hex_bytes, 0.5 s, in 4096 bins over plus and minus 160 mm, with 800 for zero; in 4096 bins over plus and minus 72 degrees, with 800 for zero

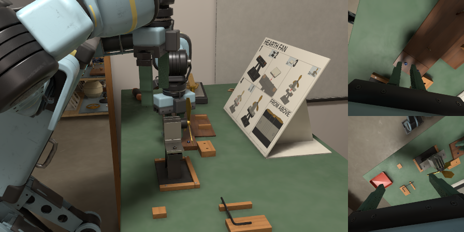R -38 185 655, -1 100 0, 21 0 98, 110. L -6 397 940, -1 100 -1, 90 1 44, 22. Base. Camera 440, -1 34 94, 100 2 0

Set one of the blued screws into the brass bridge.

8008008008008008000008067FE896800800800CD1800800800
